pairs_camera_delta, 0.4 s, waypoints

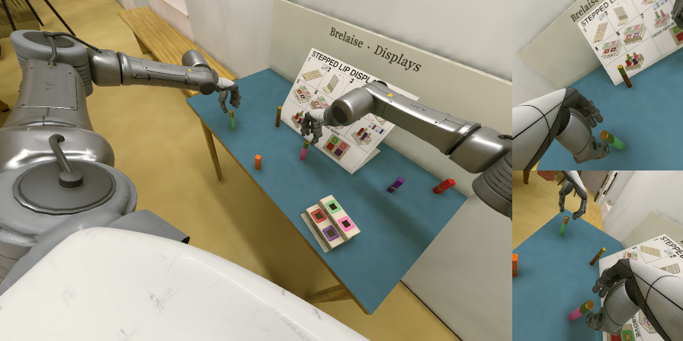R 200 -125 729, 0 58 81, -28 -78 56, 38, tips 14 24 134, 25 78 135, 6 78 135, -12 78 131. L -111 -275 837, 0 59 81, -68 59 -43, 37, tips 14 -24 134, 25 -77 135, 6 -77 135, -12 -78 132. Base. Camera 646, 0 -58 -81

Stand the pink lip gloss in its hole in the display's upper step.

R: position x=-1 y=+12 z=+15 grip=-9 thumb thumb_x=+1 thumb_y=+4 thumb_z=+0 index index_x=+0 index_y=-5 index_z=+0 middle middle_x=+0 middle_y=-5 middle_z=+0 ring ring_x=+0 ring_y=-5 ring_z=+0 | L: position x=-1 y=+11 z=+18 rotation rx=+0.4 ry=+0.3 rz=+0.4 grip=-11 thumb thumb_x=+1 thumb_y=-6 thumb_z=+0 index index_x=+0 index_y=+6 index_z=+0 middle middle_x=+0 middle_y=+5 middle_z=+0 ring ring_x=+0 ring_y=+7 ring_z=+0 | base forward=+0 left=+0 turn_left=+0.0
